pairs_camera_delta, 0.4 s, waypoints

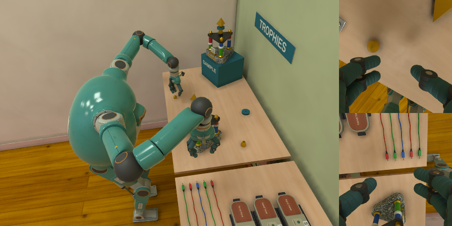R 135 153 935, 12 73 67, -99 12 5, 50, tips 0 -34 146, 12 32 147, -12 33 147. L 49 -141 1615, 11 74 66, 61 48 -64, 40, tips 0 29 145, 12 -28 147, -12 -28 146. Base. Camera 1056, -11 -74 -66

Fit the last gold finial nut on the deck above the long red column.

R: grip=+1 thumb thumb_x=+0 thumb_y=+0 thumb_z=+0 index index_x=+0 index_y=+0 index_z=+0 middle middle_x=+0 middle_y=+0 middle_z=+0 | L: position x=-15 y=-5 z=+43 rotation rx=-1.5 ry=-9.0 rz=-8.1 grip=+1 thumb thumb_x=+0 thumb_y=+1 thumb_z=+0 index index_x=+0 index_y=+0 index_z=+0 middle middle_x=+0 middle_y=-1 middle_z=+0 | base forward=+0 left=+0 turn_left=+0.0
